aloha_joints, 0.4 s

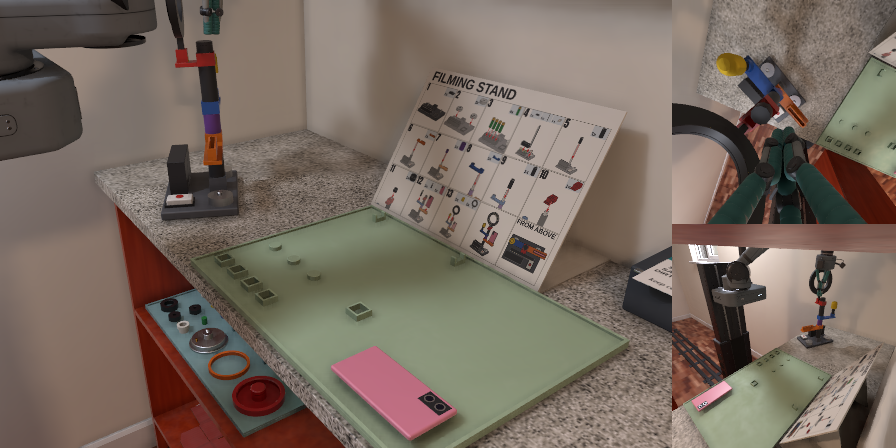R joints 21 -69 40 65 -22 92 133, 481 284 1232, -8 4 -100, 91 -40 -9, 2. Torso joints 975. Camera -2 -810 1386, 52 74 -43, 82 -57 -1
[0.368, -1.200, 0.691, 1.138, -0.385, 1.602, 2.314, 0.02, 0.975]

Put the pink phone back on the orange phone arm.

[0.728, -1.442, 0.586, 1.455, -0.288, 1.340, 2.102, 0.38, 0.977]
